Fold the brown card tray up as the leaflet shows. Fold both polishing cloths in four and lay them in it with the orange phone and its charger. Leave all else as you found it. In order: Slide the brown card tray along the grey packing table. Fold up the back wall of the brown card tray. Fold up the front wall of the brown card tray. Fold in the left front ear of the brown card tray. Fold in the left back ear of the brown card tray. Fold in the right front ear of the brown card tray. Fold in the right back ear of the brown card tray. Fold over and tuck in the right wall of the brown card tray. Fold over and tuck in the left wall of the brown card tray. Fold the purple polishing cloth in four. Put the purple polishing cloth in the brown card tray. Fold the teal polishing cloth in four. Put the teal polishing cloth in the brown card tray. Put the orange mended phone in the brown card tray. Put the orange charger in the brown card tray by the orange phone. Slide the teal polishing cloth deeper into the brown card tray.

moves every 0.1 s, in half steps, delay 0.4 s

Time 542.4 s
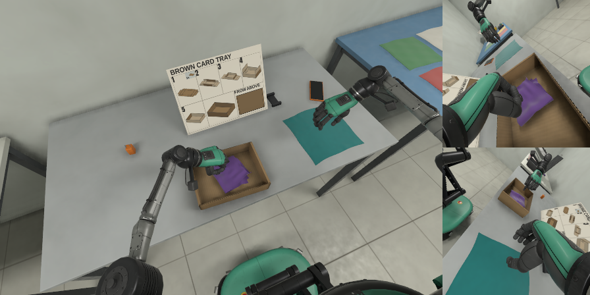C559 R597663377497600499404497472044t515517624i521576625m504576625r487576622l473579609e639607309 L491674338513599506408514463000t526452582i517447626m506456579r490460570l476462568e451617249

L544512492500504500500e505502504
L553514491500504500500
L558516488500506500500
L559518487
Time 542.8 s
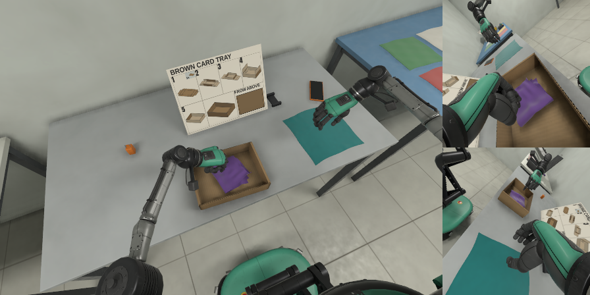C559 R597663377497600499404497472044t515517624i521576625m504576625r487576622l473579609e639607309 L494675338513599505408514464000t522455580i517451625m506456574r490460566l478462560e451618249

L558516488500504500500
L558514490500504500500
L549512491500504500500
L540512492500504500500
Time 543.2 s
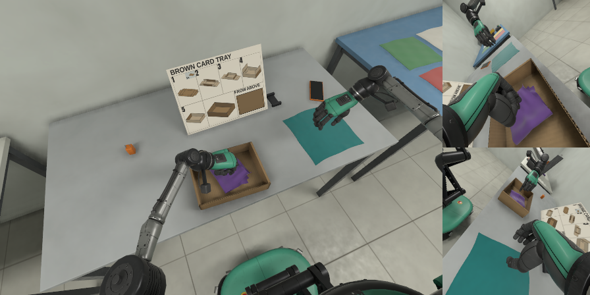C559 R597663378497600499404497472044t515517624i521576625m504576625r487576622l473579609e639607309 L504678336513599505407514467000t521456580i517452624m506456574r490460566l478462560e453619250

L524512494
L510514497
L502518501
L502520501
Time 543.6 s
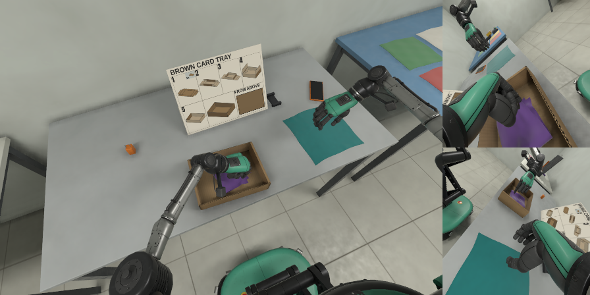C559 R597663378497600499404497472044t515517624i521576625m504576625r487576622l473579609e639607309 L515681334513599504406514469000t521456580i517452624m506456574r490460566l478462560e456621251

L503518499e504502501
L501516498
hold
hold
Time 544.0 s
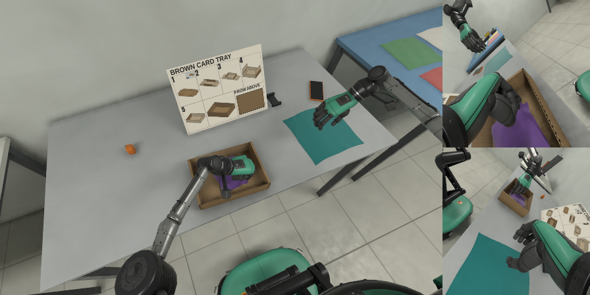C559 R597663377497600499404497472044t515517624i521576625m504576625r487576622l473579609e639607309 L517685334513599504406514470000t521456580i517452624m506456574r490460566l478462560e458623252

hold
L496506500
L491512501
L489514500
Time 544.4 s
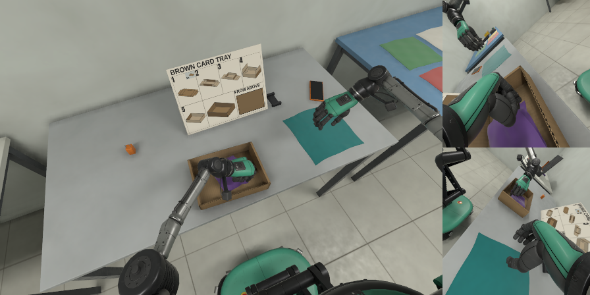C559 R597663378497600499404497472044t515517624i521576625m504576625r487576622l473579609e639607308 L517687333513599504406514470000t521456580i517452624m506456574r490460566l478462560e458623252

L489514500
L494512500
L498510499
L500508500
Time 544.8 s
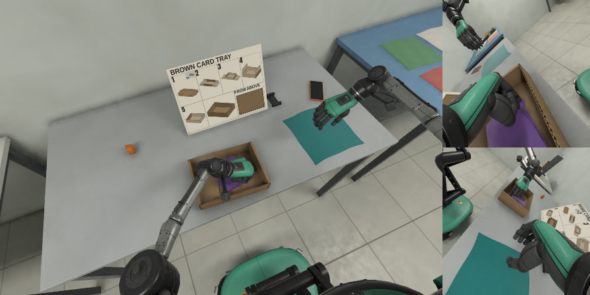C559 R597663378497600499404497472044t515517624i521576625m504576625r487576622l473579609e639607309 L515690334513599504406514470000t521456580i517452624m506456574r490460566l478462560e458624252

L502508501
L502510501
L502510501
L504506501
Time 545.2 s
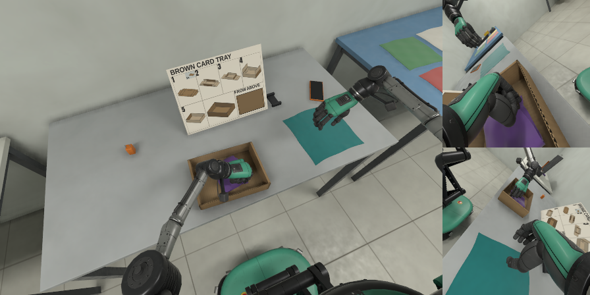C559 R597663377497600499404497472044t515517624i521576625m504576625r487576622l473579609e639607309 L515692334513599504406514470000t521456580i517452624m506456574r490460566l478462560e459625252

L505504504
L507502505
L508502507
L510502508
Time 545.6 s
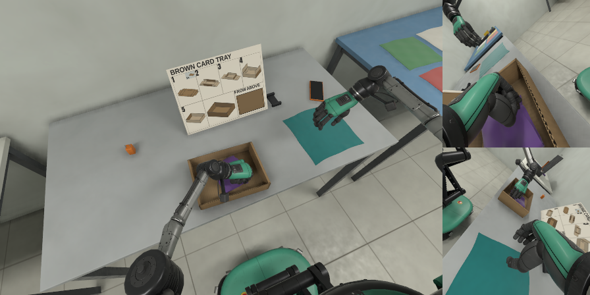C559 R597663377497600499404497472044t515517624i521576625m504576625r487576622l473579609e639607309 L515693334513599504406514470000t521456580i517454624m506456574r490460566l478462560e460626252

L510502506
L509502506i499497501
L509502506i499496501
L508502507
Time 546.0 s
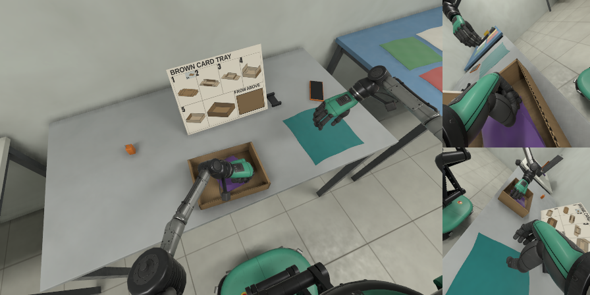C559 R597663377497600499404497472044t515517624i521576625m504576625r487576622l473579609e639607309 L517693335513599504406514470000t521456580i518454624m506456574r490460566l478462560e462626253

L510502508
L507494505i500498501
L502486501
L498480499i500501500
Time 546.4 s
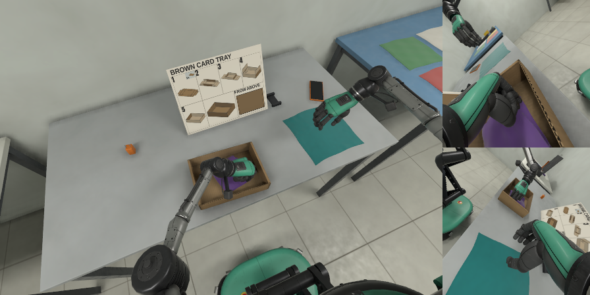C559 R597663377497600499404497472044t515517624i521576625m504576625r487576622l473579609e639607309 L519693337513599504406514470000t521456580i518454623m506456574r490460566l478462560e463626255

L498478499
L500478500i500501500
L500480500i500499500
L500486500
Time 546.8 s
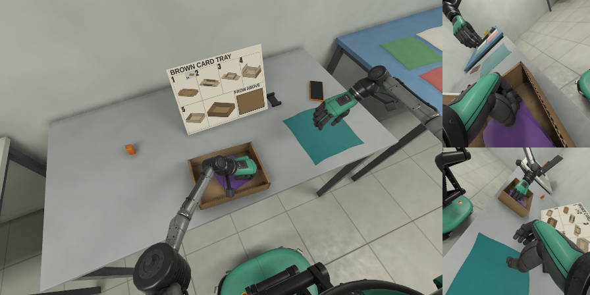C559 R597663378497600499404497472044t515517624i521576625m504576625r487576622l473579609e639607309 L519691337513599504406514470000t521456580i517452624m506456574r490460566l478462560e463625255

hold
Li500498501
Li500498501
L500496500
